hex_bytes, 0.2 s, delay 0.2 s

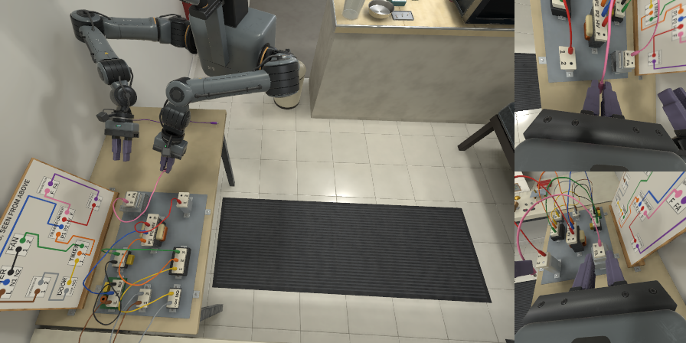R -482 762 429, -11 55 -83, -99 -6 9, 23. L -326 779 397, -37 84 -41, -92 -27 27, 10. Base. Camera 986, -1 90 44, 100 1 0

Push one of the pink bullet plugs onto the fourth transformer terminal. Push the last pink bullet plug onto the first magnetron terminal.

7FF81282B7BC72574CC0882D82D8D087797086DFEE800800800
